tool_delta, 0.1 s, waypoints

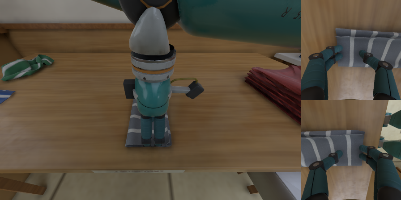R 3 218 140, -1 100 0, 3 0 -100, 40, tips 0 -29 146, 12 28 147, -12 28 147. L 1 222 346, 1 100 -1, 0 -1 -100, 40, tips 0 29 146, 12 -28 147, -12 -28 147. Base. Head 0 42. Camera 1051, 0 67 74, 100 0 0

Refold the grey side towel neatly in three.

R500499505500501500501t500500500i500499500m500499500 L499500503500499500501t500500500i500500500m500500500 B500500500 E498503
